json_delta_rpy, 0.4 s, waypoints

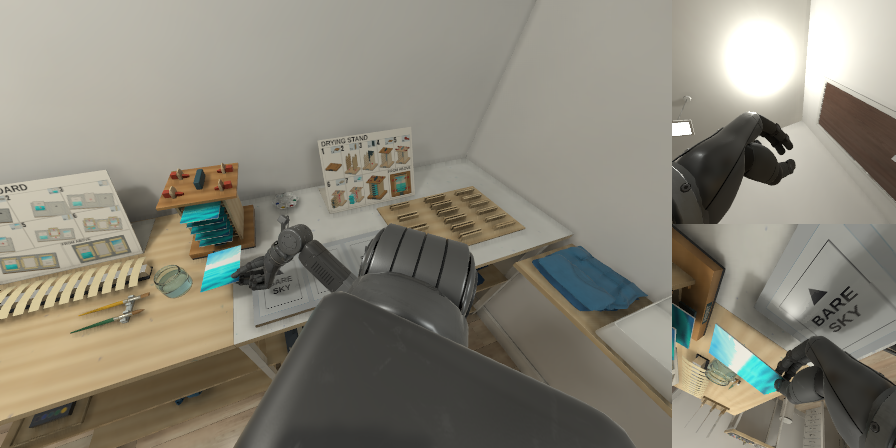R 430 -245 103, 73 67 -11, -8 -8 -99, 0, tips 15 40 124, 24 53 125, 6 51 125, -10 43 56, -22 42 51. L 436 533 204, 98 18 0, -3 15 -99, 13, tips 15 -33 124, 24 -61 126, 6 -61 125, -10 -40 66, -22 -39 60. Base. Head -63 46. Camera 26 -71 667, 32 -62 -72, -89 -45 0

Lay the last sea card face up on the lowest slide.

{"right": {"position": {"x": 30.7, "y": 15.2, "z": -19.6}, "rotation": {"roll": 5.3, "pitch": 1.9, "yaw": -2.8}, "thumb": {"thumb_x": 0.1, "thumb_y": 12.2, "thumb_z": -4.3}, "index": {"index_x": -0.8, "index_y": -4.6, "index_z": -2.0}, "middle": {"middle_x": 0.3, "middle_y": -6.7, "middle_z": -3.3}, "ring": {"ring_x": -0.3, "ring_y": -0.5, "ring_z": -0.4}, "little": {"little_x": 0.4, "little_y": 0.0, "little_z": -0.1}}, "left": {"position": {"x": 0.1, "y": 0.1, "z": 0.0}, "rotation": {"roll": 0.1, "pitch": 0.0, "yaw": 0.0}, "grip": 0.13, "thumb": {"thumb_x": 0.1, "thumb_y": 0.4, "thumb_z": 0.0}, "index": {"index_x": -0.2, "index_y": -0.7, "index_z": 0.0}, "middle": {"middle_x": 0.0, "middle_y": 0.2, "middle_z": 0.3}, "ring": {"ring_x": -0.1, "ring_y": 0.0, "ring_z": -0.2}, "little": {"little_x": 0.1, "little_y": -0.1, "little_z": 0.0}}}
